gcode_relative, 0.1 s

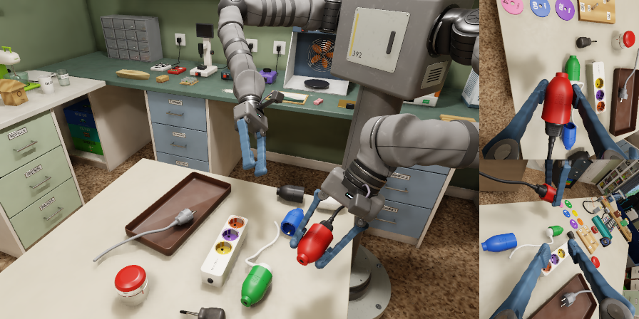R 600 105 949, 41 76 -50, 73 5 68, 34. L 626 333 894, 44 -14 -89, 36 -88 31, 41. Camera 956 603 1345, -45 -72 -53, -85 53 1

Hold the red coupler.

T1 G91 G1 X-10.9 Y10.3 Z6.8 A-1.8 B-2.8 C5.5 S33.6
T2 G91 G1 X-4.2 Y-24.0 Z5.7 A-2.1 B0.4 C-5.1 S31.8
